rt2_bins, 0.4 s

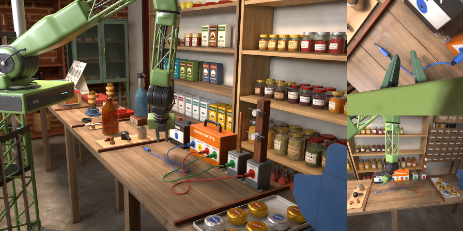R 636 153 56, -9 42 -90, 98 22 0, 26. Base. Camera 1016 -1151 501, -24 94 -24, 97 25 0

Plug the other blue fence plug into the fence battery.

0 102 131 124 126 128 186 190 128 128 128
